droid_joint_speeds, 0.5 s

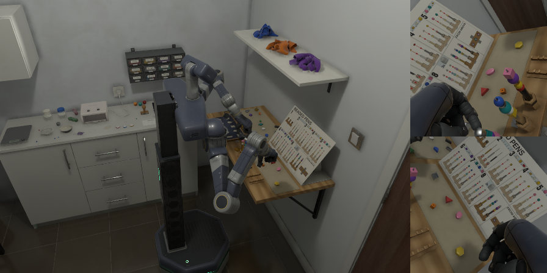R joints 92 63 -49 129 93 -101 -1, 320 -291 1066, 0 0 -100, 87 49 0, 13, tips 17 27 106, 18 66 108, 6 43 74, -10 40 66, -21 39 59. L joints 40 97 -86 131 67 -67 59, 347 31 1016, 0 0 -100, -76 64 0, 1, tips 17 -35 107, 19 -57 108, 7 -44 72, -10 -40 65, -21 -41 59. Torso joints 579. Base. Camera -297 -1358 2062, 23 79 -57, 96 -28 0

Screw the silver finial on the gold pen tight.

[0.00, 0.00, 0.00, 0.00, 0.00, 0.00, 0.00, 0.86, 0.000, 0.000, 0.000, 0.000, 0.000, 0.000, 0.000, 0.000, 0.000, 0.000, 0.000, 0.000, 0.000, 0.000, 0.000, 0.00, 0.00, 0.00, 0.00, 0.00, 0.00, 0.00, 1.00, -0.005, -0.003, 0.000, 0.006, 0.003, 0.000, 0.000, 0.000, 0.000, 0.000, 0.000, 0.000, 0.000, 0.000, 0.000, 0.000, 0.000, 0.000, 0.000]
